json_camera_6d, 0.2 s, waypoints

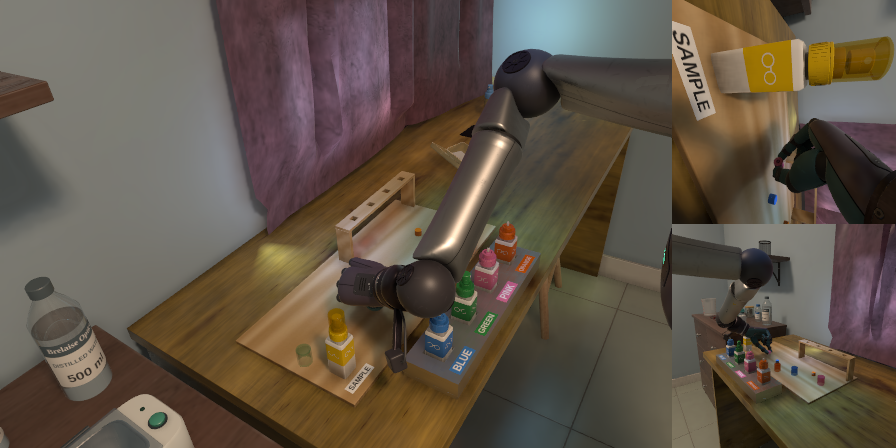R 56 129 900, 24 22 95, -95 -13 27, 3, tips 14 33 125, 16 58 126, 6 44 67, -10 41 60, -21 40 54. Base. Camera 635, -9 -84 -54
{"arm": {"position": [0.056, 0.129, 0.900], "rotation": [-0.185, 0.967, -0.175, -0.954, -0.134, 0.267], "gripper": 0.003, "thumb": [0.014, 0.033, 0.125], "index": [0.016, 0.058, 0.126], "middle": [0.006, 0.044, 0.067], "ring": [-0.010, 0.041, 0.060], "little": [-0.021, 0.040, 0.054]}, "base": [0.000, 0.000, 0.000]}

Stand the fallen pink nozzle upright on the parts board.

{"arm": {"position": [0.057, 0.142, 0.909], "rotation": [-0.198, 0.965, -0.170, -0.948, -0.145, 0.284], "gripper": 0.000, "thumb": [0.015, 0.041, 0.123], "index": [0.017, 0.051, 0.124], "middle": [0.006, 0.044, 0.067], "ring": [-0.010, 0.041, 0.060], "little": [-0.021, 0.040, 0.055]}, "base": [0.000, 0.000, 0.000]}
